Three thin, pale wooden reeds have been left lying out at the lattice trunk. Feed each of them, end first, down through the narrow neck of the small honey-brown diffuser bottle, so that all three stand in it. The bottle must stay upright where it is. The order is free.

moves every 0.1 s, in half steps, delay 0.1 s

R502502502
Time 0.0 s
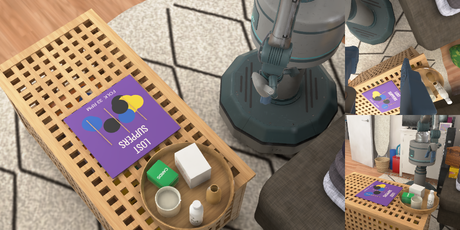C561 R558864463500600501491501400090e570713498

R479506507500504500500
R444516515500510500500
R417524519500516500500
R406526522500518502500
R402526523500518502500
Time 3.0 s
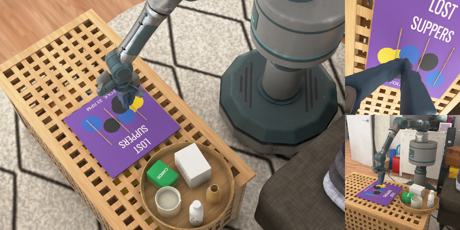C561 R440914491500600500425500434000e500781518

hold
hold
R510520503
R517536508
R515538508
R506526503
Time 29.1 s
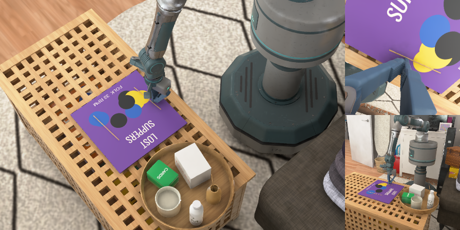C561 R466923501500600500419500559000e501772518

R480500483500512502500
R485502488498510500500
R489498491
R494488497500494502500
R502480502500482502500
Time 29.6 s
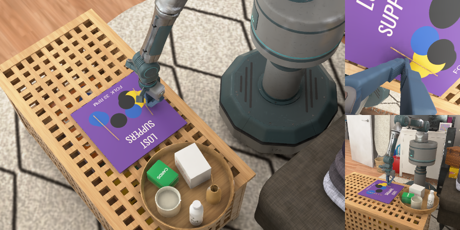C561 R462923497500600500424500565000e501775516

R504478503500472500500
R500482502500466500500
R496486503500464500500
R491490505500464500500
R487494504500466500500
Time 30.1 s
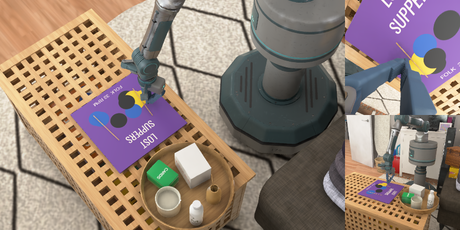C561 R461918497500600500408500540000e502770517

R485498504500466500500
R485500506500464500500
R485500506500464500500
R485500504500466502500
R484500502500466502500
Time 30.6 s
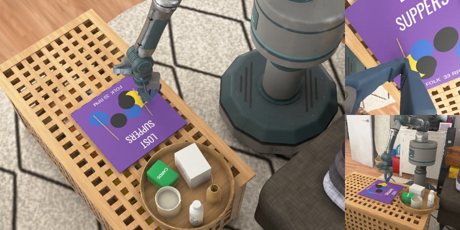C561 R457917498500600500400500508000e501771518

R485500504500464500500
R485500506500464500500
R483500504500466502500
R485502504500466502500
R487508504500468500500
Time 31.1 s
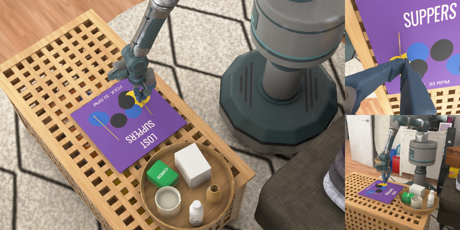C561 R452917499500600500403500474000e500773520

R489512505500472500500
R494510501500482500500
hold
hold
R502500502
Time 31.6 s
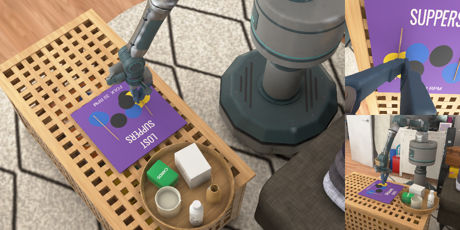C561 R450919500500600500409500458000e499776521

hold
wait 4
R504514499500490500500
R506528497500482500500
R504528499500488502500
R500516500500496502500
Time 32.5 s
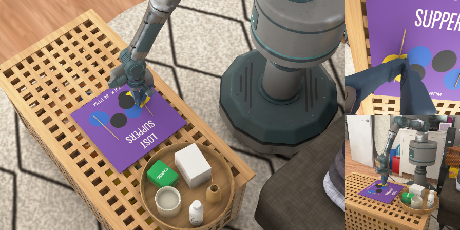C561 R451923499500600500413500451000e499779520

R502508500
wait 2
R504502503
R506500503
R511500508500498500500
R517500512
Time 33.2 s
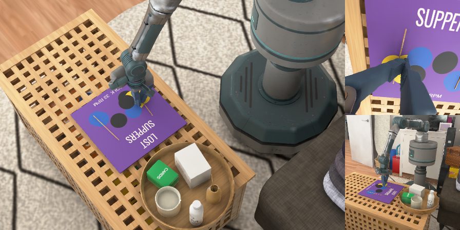C561 R451923499500600500413500450000e499780520

R521500513500512500500
R522500513500528500500
R522500513500534500500
R523500511500536500500
R523500509500536500500
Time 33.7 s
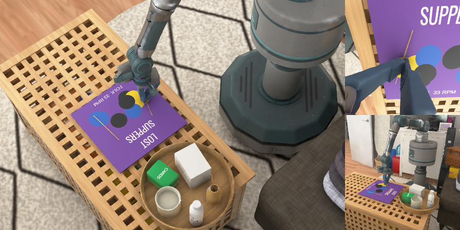C561 R457923503500600500405500468000e499777521

R523500507500536500500
R525500507500536500500
R526500505500534500500
R526500503500534500500
R526500501498536500500
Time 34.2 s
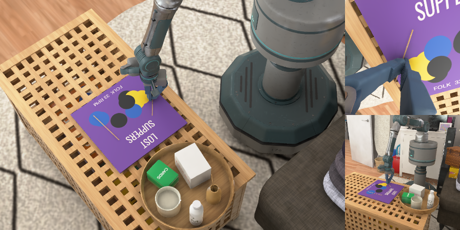C561 R463923504499600500400499502000e500773520

R526502499498536500500
R524500499500534500500
R523500497500530498500
R519500496500526500500
R510502497500516500500
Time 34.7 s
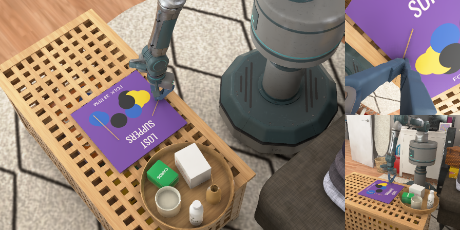C561 R470923504500600500406500535000e501771518

hold
hold
R502500502
hold
R502492502492500499500
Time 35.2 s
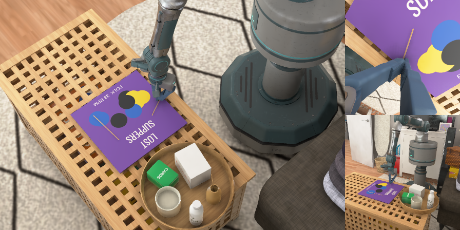C561 R470923504500600500407500537000e501771518

R500484502482500496500
R499476506474498495500
R499474506471498494500
R499474508467496494500
R499476508465494493510
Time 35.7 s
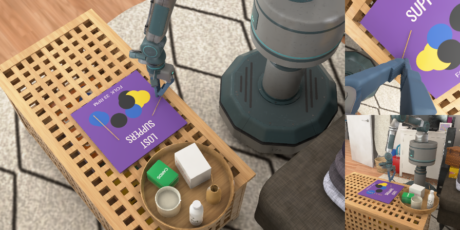C561 R470918504504598481407511535000e499767526

R501476508462494497507
R503478510460494499511
R504480513460494501500
R504484515461494503508
R506488515463496507500
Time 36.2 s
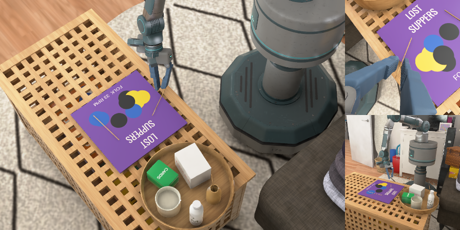C561 R470912507508585448406523524015e494767543

R508492515462496511500
R508498515464500515500
R508502515466502516500
R506504515467504518500
R506508513469508520500
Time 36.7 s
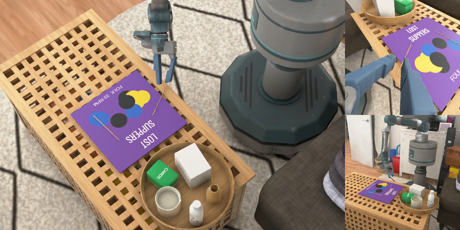C561 R472910511500564423403518516018e491775559

R507512511469512520500
R507516509471514520503
R505518509471516520500
R505518507471518520503
R503518504471520520500
